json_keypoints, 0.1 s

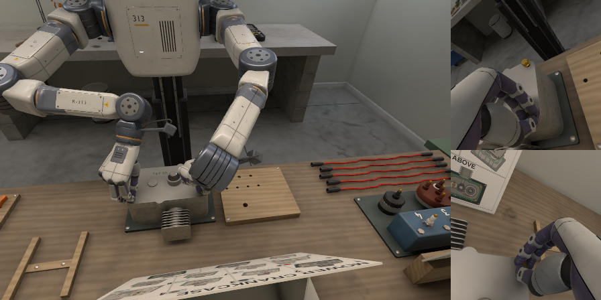R 558 -83 116, 5 -3 -100, 91 -42 5, 0, tips 16 42 123, 23 53 124, 6 55 123, -10 43 56, -22 42 51. L 565 104 117, -5 -1 -100, 96 26 -5, 0, tips 17 -40 123, 23 -54 124, 6 -52 123, -10 -43 56, -23 -41 51. Base. Camera 991 80 604, -76 14 -63, 16 99 3
{"right": {"points": [552.3, -79.7, 236.2, 548.9, -78.5, 115.8, 567.1, -86.8, 116.9], "thumb": [16.0, 41.9, 122.6], "index": [23.2, 52.7, 123.8], "middle": [6.0, 55.3, 123.4], "ring": [-9.9, 43.1, 55.6], "little": [-22.1, 41.6, 51.2]}, "left": {"points": [570.7, 105.2, 236.7, 574.5, 106.1, 116.3, 555.2, 100.9, 117.3], "thumb": [17.4, -39.9, 122.9], "index": [23.4, -53.8, 124.1], "middle": [5.5, -52.0, 123.3], "ring": [-10.0, -42.7, 55.8], "little": [-22.5, -41.5, 50.7]}, "base": [0.0, 0.0, 0.000]}

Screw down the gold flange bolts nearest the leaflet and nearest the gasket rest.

{"right": {"points": [553.7, -81.1, 238.2, 545.2, -77.5, 117.5, 573.7, -90.6, 119.2], "thumb": [15.0, 31.8, 124.5], "index": [24.2, 61.7, 125.8], "middle": [6.0, 62.3, 125.4], "ring": [-9.9, 39.1, 62.6], "little": [-21.1, 39.6, 57.2]}, "left": {"points": [570.7, 105.2, 238.7, 579.8, 107.7, 118.0, 549.8, 99.3, 119.6], "thumb": [15.4, -31.9, 123.9], "index": [24.4, -61.8, 125.1], "middle": [6.5, -62.0, 125.3], "ring": [-10.0, -41.7, 60.6], "little": [-21.5, -39.5, 58.7]}, "base": [0.0, 0.1, 0.000]}
